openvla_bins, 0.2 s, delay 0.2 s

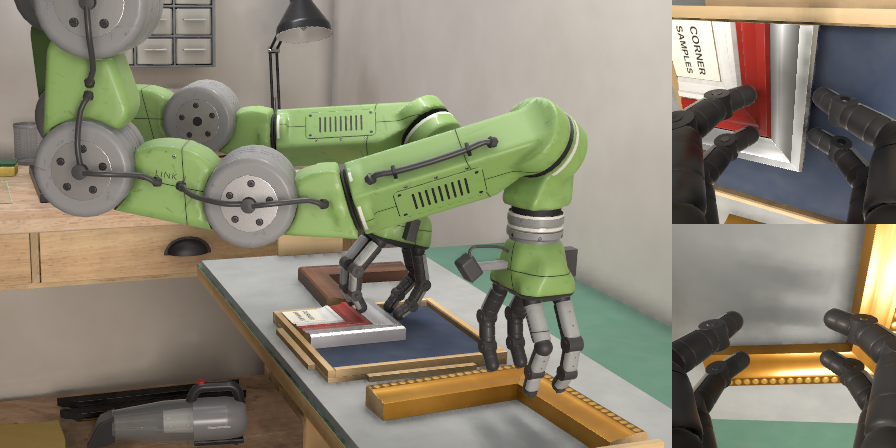R 208 160 1195, -2 97 23, -39 -22 89, 60, tips 18 -38 146, 18 38 146, -18 38 147, -18 -38 146. L 56 111 1524, -27 95 14, 90 20 38, 42, tips 18 29 146, 18 -29 147, -18 -29 146, -18 28 146. Base. Camera 1369, 2 -97 -23

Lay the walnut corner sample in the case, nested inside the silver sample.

128 128 128 128 128 128 123 128 128 128 128 128 128 128 128 128 128 128 128 116 116 162 127 165 126 104 128 130 128 128 126 128 128 126 128 128 130 128 128 128 128
